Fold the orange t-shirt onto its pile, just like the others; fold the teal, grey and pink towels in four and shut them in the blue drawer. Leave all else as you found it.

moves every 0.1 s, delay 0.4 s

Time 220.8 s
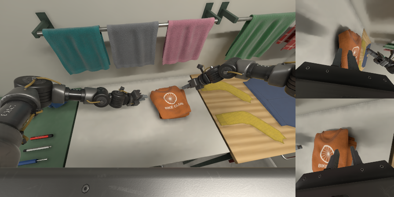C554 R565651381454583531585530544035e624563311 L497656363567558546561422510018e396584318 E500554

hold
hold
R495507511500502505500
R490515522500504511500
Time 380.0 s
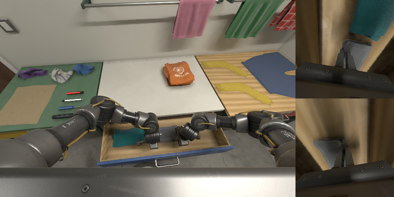C554 R549704309489599510511511401007e614608296 L510704305507599512489489599007e451608313 E500554

R501501501500500500505 L499500500500500500505
R501501502 L499500501
R501500503500500500517 L499500502500500500517
R500499503 L499500503
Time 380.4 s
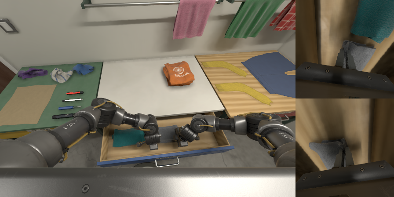C554 R549707310489599511511512401007e614610295 L510707306507599513489488599007e451610311 E500554

R499497502 L501498502
R499492500499500500500e500494506 L501491500499500500500
R500484499499500500503 L501484498
R500476498499500500500 L500476498498500500500
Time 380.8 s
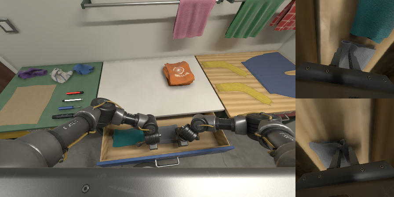C554 R549707310489599511511512401024e614610295 L510707306507599513489488599024e451610311 E500554

R500471498499500500500 L500471497498500500504e500486510
R500469500 L500468500e501483512
R500468503499500500504 L500469503
R499468506 L499469507
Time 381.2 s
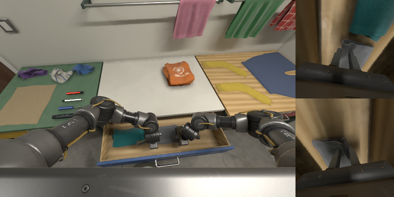C554 R549703310489599510511511401027e614608296 L510703306507599512490488599024e451608312 E500554

R498467511 L499467510500500500505e502473515
R498465514 L498464514e505461520
R498466515 L498466515e507455521
R499478510 L499478510e505469513
